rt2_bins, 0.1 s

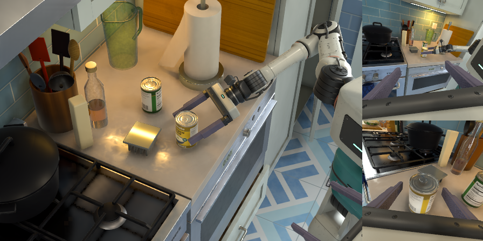R 378 -501 65, 90 -15 -42, -16 -99 0, 113. L 361 52 259, 6 -96 -28, -93 -16 33, 128. Camera 1087 623 1399, -38 -61 -70, -85 53 0

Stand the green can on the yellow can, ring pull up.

0 128 128 135 130 130 125 30 128 128 128 128 128 128 0
